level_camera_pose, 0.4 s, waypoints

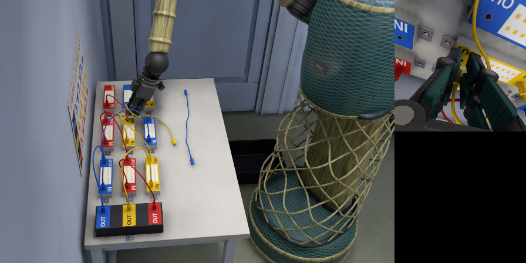R -196 1146 1353, -40 91 -10, 23 0 -97, 11. Camera 1219, 3 68 74, 100 -4 0
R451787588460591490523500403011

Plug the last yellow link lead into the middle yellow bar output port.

R451787588460591490524500403000
